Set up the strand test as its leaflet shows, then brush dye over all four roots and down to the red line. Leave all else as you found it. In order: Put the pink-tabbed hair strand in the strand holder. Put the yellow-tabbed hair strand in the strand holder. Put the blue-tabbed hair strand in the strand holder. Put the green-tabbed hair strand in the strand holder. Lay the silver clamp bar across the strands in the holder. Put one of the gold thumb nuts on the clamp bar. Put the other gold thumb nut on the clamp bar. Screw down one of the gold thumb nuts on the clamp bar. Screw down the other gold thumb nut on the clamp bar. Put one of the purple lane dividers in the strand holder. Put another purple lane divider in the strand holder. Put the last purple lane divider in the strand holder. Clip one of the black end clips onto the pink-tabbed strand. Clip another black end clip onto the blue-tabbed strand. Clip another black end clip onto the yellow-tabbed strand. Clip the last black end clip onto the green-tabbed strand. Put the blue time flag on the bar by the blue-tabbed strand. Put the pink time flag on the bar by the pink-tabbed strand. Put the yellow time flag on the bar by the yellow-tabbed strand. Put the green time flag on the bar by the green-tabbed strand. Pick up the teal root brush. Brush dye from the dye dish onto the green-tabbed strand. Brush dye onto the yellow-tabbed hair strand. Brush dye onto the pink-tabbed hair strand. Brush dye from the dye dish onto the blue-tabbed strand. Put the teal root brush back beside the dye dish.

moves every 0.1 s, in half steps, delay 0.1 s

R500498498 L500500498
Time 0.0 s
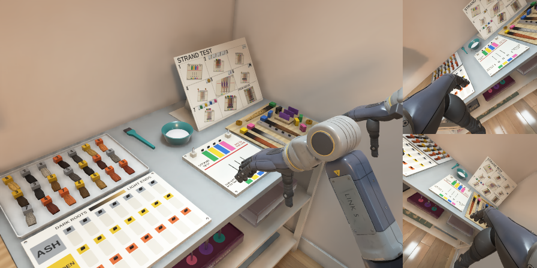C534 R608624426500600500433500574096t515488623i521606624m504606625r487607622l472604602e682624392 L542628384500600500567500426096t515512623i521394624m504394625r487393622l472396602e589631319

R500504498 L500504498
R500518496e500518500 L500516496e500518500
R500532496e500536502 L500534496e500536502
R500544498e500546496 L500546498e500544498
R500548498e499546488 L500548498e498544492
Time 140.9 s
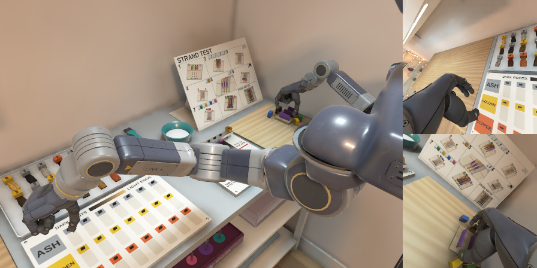C534 R592659534500600500428500569042t515507624i515586625m506543575r490540566l479539559e659637463 L431634358501600500600499498036t516479624i524428626m506428625r490460566l478461560e509619395

R500504498t500505500i500495500
R500518498502500498500
R502526498502502498500i500495500
R502524498t500504500i500495500
R500516498500500500500i500495500
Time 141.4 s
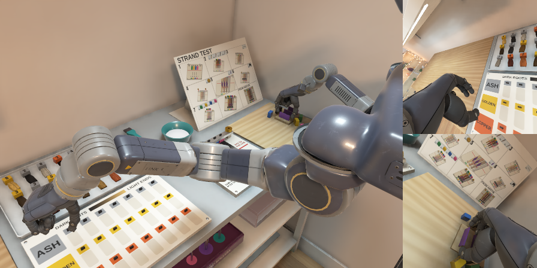C534 R592664535501600501429500570034t515512624i515580625m506543575r490540566l479539559e658639461 L431633358501600500600499498036t516479624i524428626m506428625r490460566l478461560e509619395

Rt500503500i500495500
Rt500503500i500495500
Rt500504500i500495500
Rt500499500i500499500
R502498498t501505499i501495499m500500499
Rt501511498i501489498m500500497r500500497l500501498
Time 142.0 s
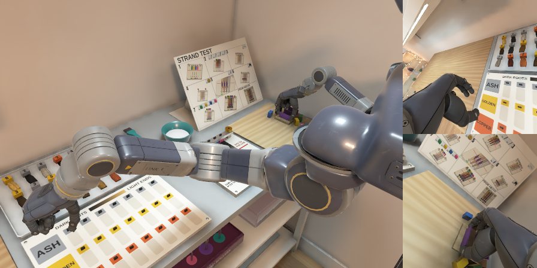C534 R592665534501600500428500570030t515515625i515576626m506543575r490540566l479539559e658639461 L431633358501600500600499498036t516479624i524428626m506428625r490460566l478461560e509619395

Rt501515498i501486497l501500497
R502494498m500500497r500500497l501500497
R500486498t501514498i502485497m500500497r500500497l501501498
R498476494m500500497r500500497l500500498
R496468490m500500497r500500497l500500498
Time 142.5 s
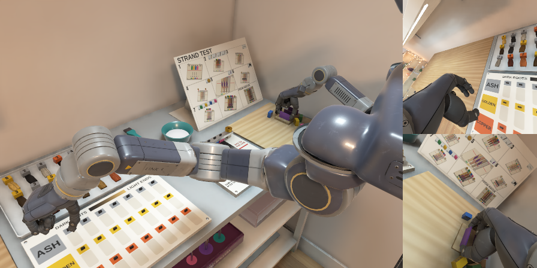C534 R592663534501600500429500570027t515517624i515574625m506544570r490540562l479540556e658638462 L431633358501600500600499498036t516479624i524428626m506428625r490460566l478461560e509619395

R485466477m500500497r500500497l500500498
R470474455e498502502
R455484432m500500497r500501498l500501498e492510492
R444492414500502500500e483520485
R436498407m500500497r500501498l500501498e475524485
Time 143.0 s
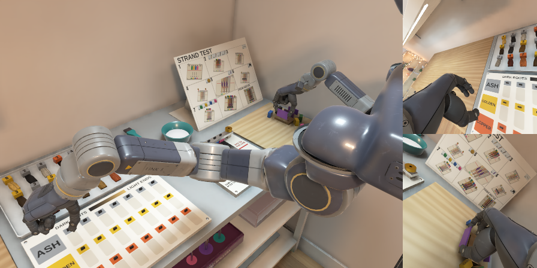C534 R584656523501600501429500570027t515517624i516574625m506544566r490540558l479540553e656640460 L431633358500600500600500498036t516479624i524428626m506428625r490460566l478461560e509619395

R434500403e469524487
R434500403500502500500e466520492
R436500405m500501499r499502499l500501499e464516498
R436500405e458512502
R436500403498500500500e452508508
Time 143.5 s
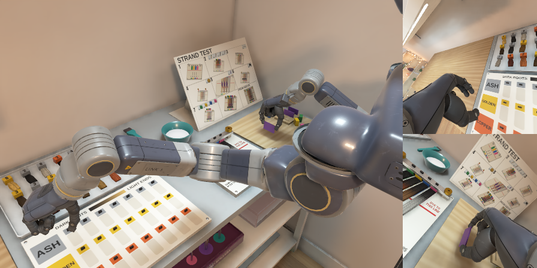C534 R565657496500600501430500571027t515517624i516574625m506544563r490542556l478542551e647646458 L431634358501600500600499498036t516479624i524428626m506428625r490460566l478461560e509619395

R436500403e447506512
R436500403500502500500e439502515
R440502411e437500515
R449510424e444500509
R463516444
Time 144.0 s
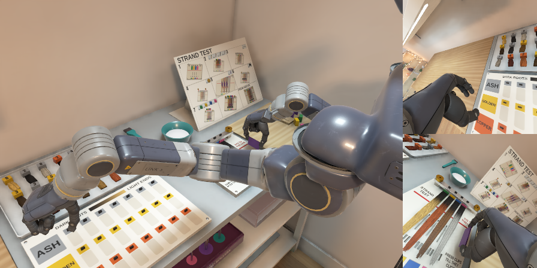C534 R548657470501600501431500572028t515517624i516574625m506545563r490543556l478542550e631647461 L431634358501600500600499498036t516479624i524428626m506428625r490460566l478461560e509619395

R480520467
R491518484
R498510494
hold
hold
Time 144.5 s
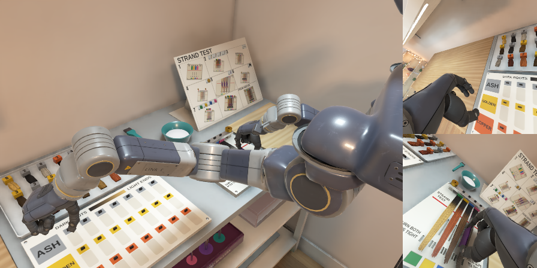C534 R543662463501600501431500572028t515517624i516574625m506545563r490543556l478542550e629648459 L431634358501600500600499498036t516479624i524428626m506428625r490460566l478461560e509619395

hold
R502498502
R502500504498502502500
hold
R504502502
R504506502
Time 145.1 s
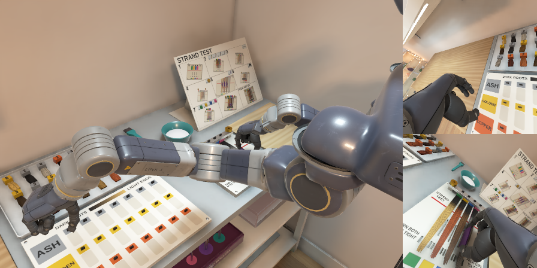C534 R543662464500600500431500573028t515517624i516574625m506545563r490543556l478542550e629648459 L431634358501600500600499498036t516479624i524428626m506428625r490460566l478461560e509619395

R502510500
R502512498
R502512498
R502508500
hold
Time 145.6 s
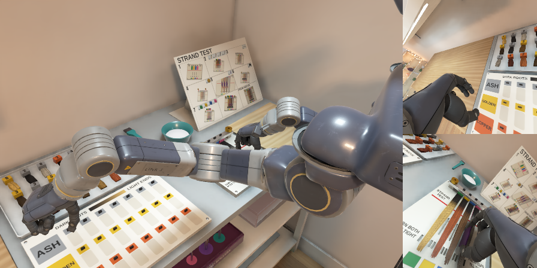C534 R543665464500600500431500573028t515517624i516574625m506545563r490543556l478542550e631650457 L431634358501600500600499498036t516479624i524428626m506428625r490460566l478461560e509619395

hold
hold
R502502500t500507499i500493499
R502506500t500499500i500499500
Rt500499500i500502500
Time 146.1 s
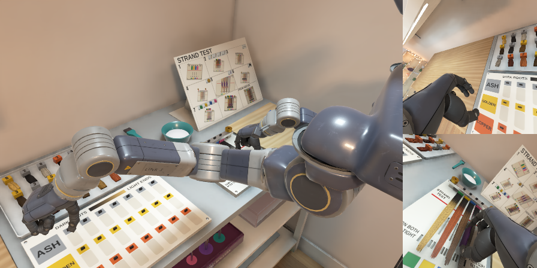C534 R543666465500600500431500573029t515516624i515575625m506545563r490543556l478542550e631650456 L431634358501600500600499498036t516479624i524428626m506428625r490460566l478461560e509619395

Rt500498500i500503500
R502496498t500497500i500504500
R502492498t500492500i500508500m500499503r500499502l500499501
R502478502i500509500m500500506r500497503l501498505
R506466508m500500506r500498506l500498504
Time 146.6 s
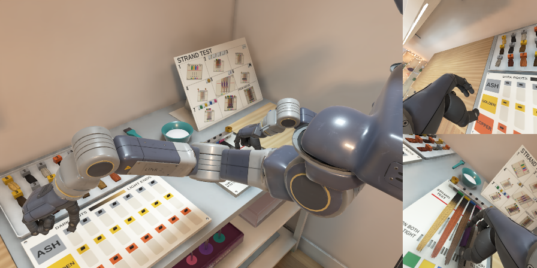C534 R543664465500600500431500573040t515508624i515584625m506544566r490541558l478541552e630649457 L431634358501600500600499498036t516479624i524428626m506428625r490460566l478461560e509619395

R519460523m500500506r500499504l501498506e501484526
R534460541m500500505e519484523
R549474564m500500504r500500502l501500504e542492506
R562492581500498500500m500500503r500500502l500500502e560498489
R568498589r500500502e561500485
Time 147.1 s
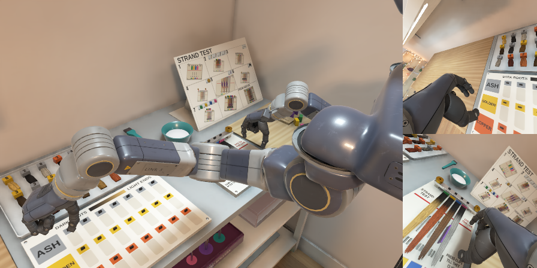C534 R554656479500600500431500572044t515506624i515586625m506544573r490540563l479539559e639647460 L431634358501600500600499498036t516479624i524428626m506428625r490460566l478461560e509619395

R570498591r500500502l500500501e555496487
R570500593500498500500r500500502e550492492
R568500593r500500502e544488496
R568500591e538484502
R568500591502500500500e534482506
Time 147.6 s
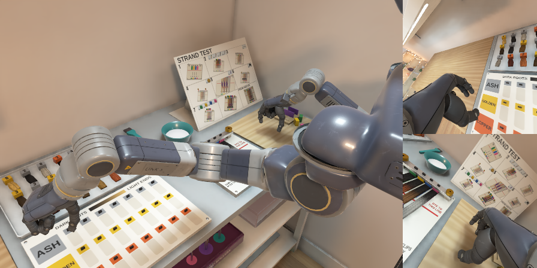C534 R573656505500600499430500571044t515506624i515586625m506544574r490540566l478539560e652644458 L431633358501600500600499498036t516479624i524428626m506428625r490460566l478461560e509619395

R570498591502498500500e531480513
R570498591e527476517
R568500591e521472521
R566500589e517472523
R557500575e513474521
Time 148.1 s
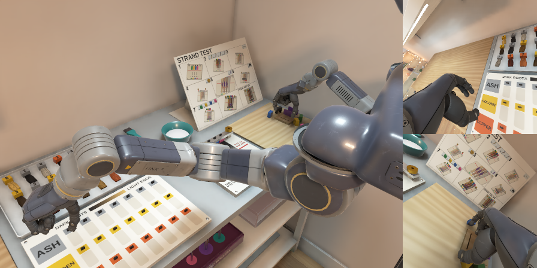C534 R592656531500600499429500570044t515506624i515586625m506544574r490540566l478539560e659637462 L431633358501600500600499498036t516479624i524428626m506428625r490460566l478461560e509619395

R547502560502498500500
R530510537
R515516517
R504510506
hold
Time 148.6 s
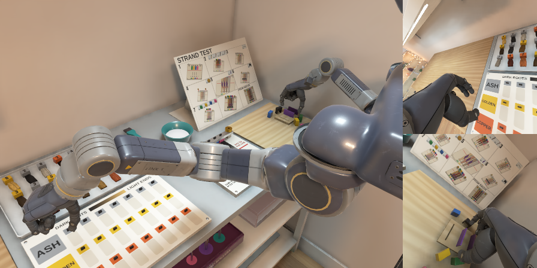C534 R599659541500600500428500570044t515506624i515586625m506544574r490540566l478539560e660635464 L431633358501600500600499498036t516479624i524428626m506428625r490460566l478461560e509619395

hold
hold
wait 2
R500498496
hold
hold
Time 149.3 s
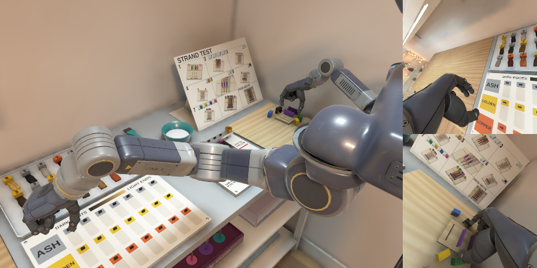C534 R599659541500600500428500570044t515506624i515586625m506544574r490540566l478539560e660635464 L431633358501600500600499498036t516479624i524428626m506428625r490460566l478461560e509619395

hold
R500510498t500505500i500494500
R500520498498500500500
R500520498t500505500i500494500
R498512498t500504500i500495500
R500506498t500504500i500495500
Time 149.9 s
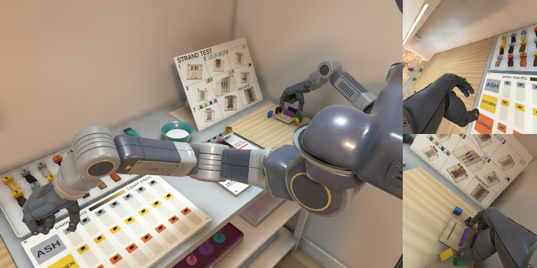C534 R598663541500600499428500570036t515511624i515580625m506544574r490540566l478539560e659636463 L431633358501600500600499498036t516479624i524428626m506428625r490460566l478461560e509619395

R502500498t500504500i500495500
Rt500504500i500496500
Rt500504500i500501500
Rt500499500i499500500
Rt500504500i500494500m500500499l501500499
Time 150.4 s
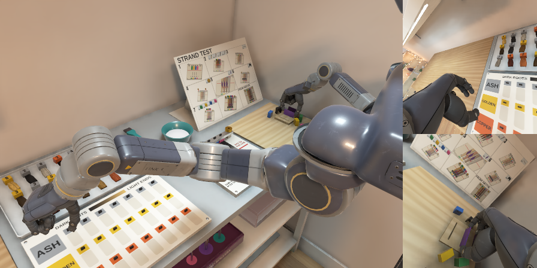C534 R598663541500600499428500570029t515516624i515577625m506544574r490540566l478539560e659636463 L431633358501600500600499498036t516479624i524428626m506428625r490460566l478461560e509619395

R500498498t501509499i501487498m500500497r500500497l501500497
R500496498t501514498i502485497
R500490498t501514498m500500497r500500497
R500480496t501516498i502486498m500500497r500500497l501500497
R496468490m500500497
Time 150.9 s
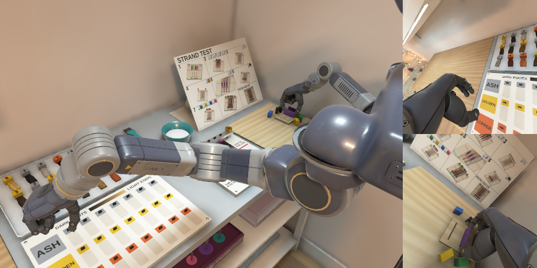C534 R598662541500600499428500570028t515517624i515574625m506544571r490540563l479539557e659636464 L431633358501600500600499498036t516479624i524428626m506428625r490460566l478461560e509619395

R489458482m500500497r500500497
R472450461i501485497m500500497r500501497l500500498e502490510
R455450438e498496506
R440468417500502500500t501514497m500500497r500501497l500501498e490510496
R430488405e479522489
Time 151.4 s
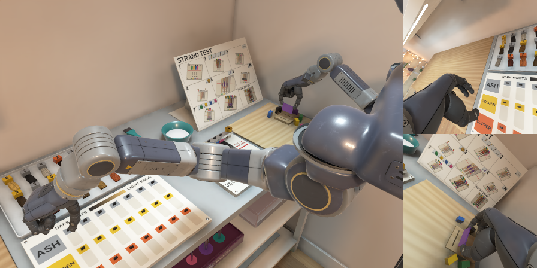C534 R591650530500600500429500570027t515517625i515575625m506544566r490541559l479539553e659635465 L431633358501600500600499498036t516479624i524428626m506428625r490460566l478461560e509619395

R427498401e474524491
R427500399m500501498r500501499l500501499e470520495
R427500399500502500500e464516502
R429498401
R429498401r499501499l500501499
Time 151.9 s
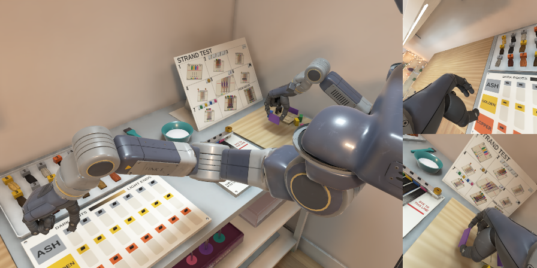C534 R570650502500600500430500571028t515517624i515575625m506545563r490542557l478541551e650641463 L431633358501600500600499498036t516479624i524428626m506428625r490460566l478461560e509619395

R427500401498500500500
R427500401e435498523
R429500401e427492525
R432500403500502500500e417492520
R434506407e414494510
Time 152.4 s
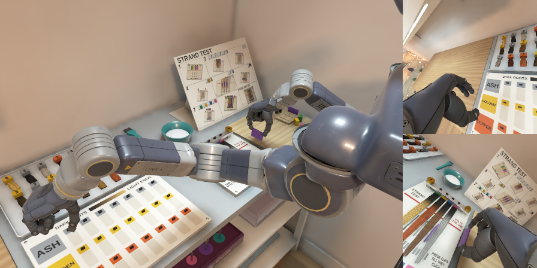C534 R550650475500600500430500572028t515517624i515575625m506545563r490542556l478542551e631641468 L431634358501600500600499498036t516479624i524428626m506428625r490460566l478461560e509619396

R442524423e434502495
R457538440e461510484
R478538465e485512483
R493528484e501510488
R500514496
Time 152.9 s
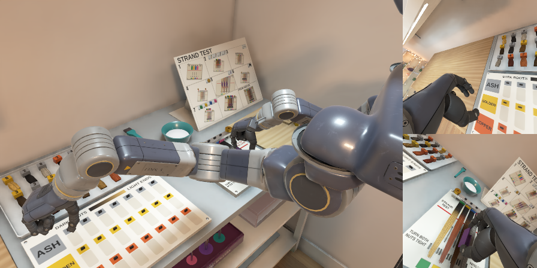C534 R538658459500600500431500572028t515517624i515575625m506545563r490542556l478542551e621643466 L431634358501600500600499498036t516479624i524428626m506428625r490460566l478461560e509619395

hold
R502500500
hold
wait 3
R504500502
hold
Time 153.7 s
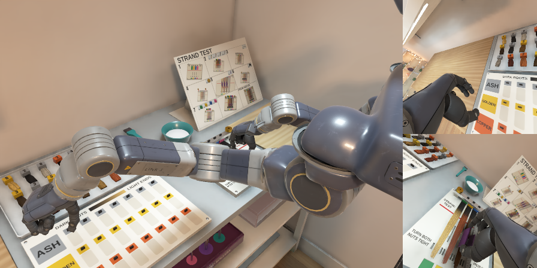C534 R538659459500600500431500572028t515517624i515575625m506545563r490542556l478542551e622643465 L431634358501600500600499498036t516479624i524428626m506428625r490460566l478461560e509619395

hold
hold
R500500498500502498500
R498502498
R500506500
R502510500
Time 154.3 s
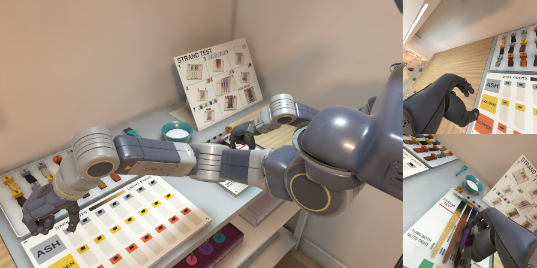C534 R537660459501600499431501573028t515517624i515575625m506545563r490542556l478542551e621643465 L431634358501600500600499498036t516479624i524428626m506428625r490460566l478461560e509619395

R502512500
R502512500
R502510500
R502510498
hold
